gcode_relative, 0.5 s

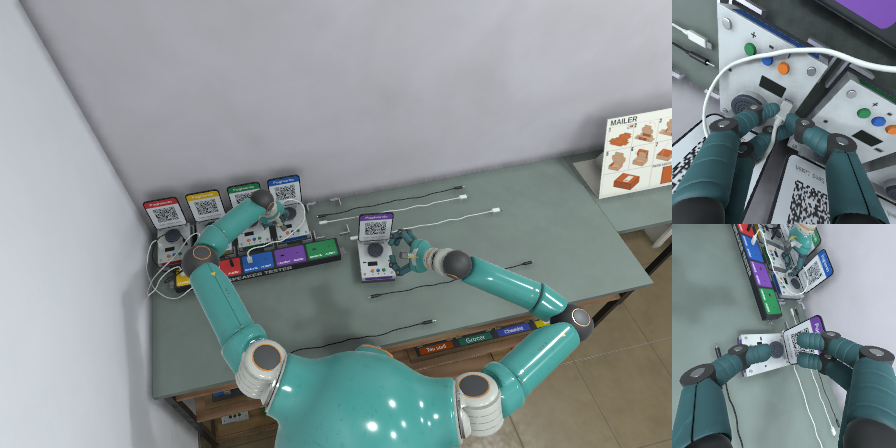R 492 -24 244, 45 70 -55, 77 1 64, 25, tips 0 -21 130, 12 20 131, -12 20 130. L 670 375 74, 39 0 -92, -65 71 -27, 0, tips 0 8 144, 12 -12 147, -12 5 143. Base. Camera -273 3 1388, 59 10 -80, 16 -99 -1

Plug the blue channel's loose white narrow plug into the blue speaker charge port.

T1 G91 G1 X0.0 Y0.0 Z0.0 A0.0 B0.0 C0.0 S24.9
T2 G91 G1 X-2.3 Y-0.8 Z-2.3 A0.0 B0.0 C0.0 S0.2
T2 M100 (thumb) 0.0 -2.2 -2.1
T2 M100 (index) 0.0 2.0 -2.0
T2 M100 (middle) 0.0 1.4 -2.2
